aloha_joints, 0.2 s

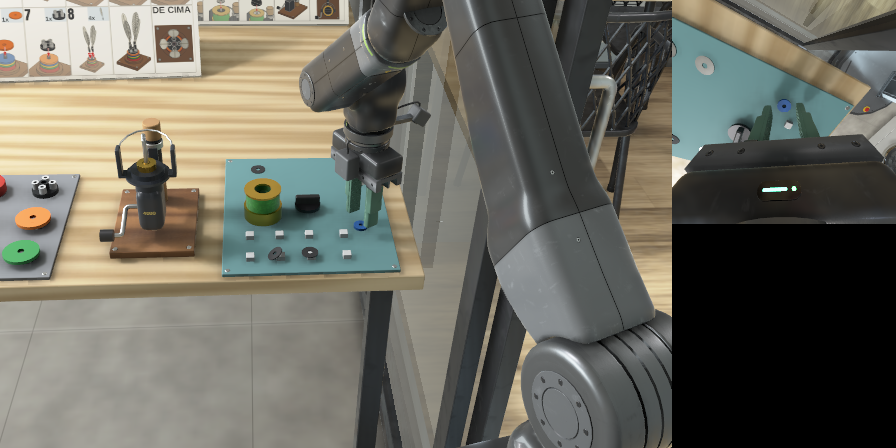R joints -10 52 79 0 49 82, 611 33 29, 0 0 -100, -95 -32 0, 34. Torso joints 502. Base. Camera -300 379 734, 76 -25 -60, -29 -96 4
[-0.177, 0.914, 1.379, 0.001, 0.848, 1.424, 0.31, 0.502, 0.000, 0.000, 0.000]

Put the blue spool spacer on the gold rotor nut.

[-0.177, 0.935, 1.383, 0.001, 0.823, 1.424, 0.31, 0.502, 0.000, 0.000, 0.000]
